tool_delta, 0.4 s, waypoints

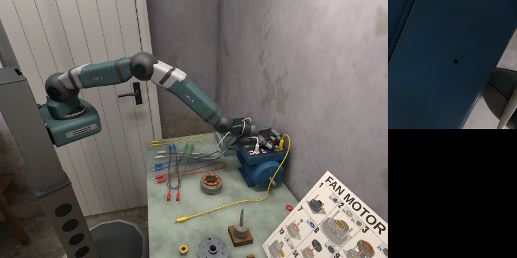R 315 490 719, 67 33 -66, 71 -4 70, 7, tips 17 31 107, 18 62 107, 6 44 71. Base. Camera 657, -2 49 87, 100 3 0

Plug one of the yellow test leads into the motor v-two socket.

R465499463499504504504t500500500i498508501m500499503 B501500502
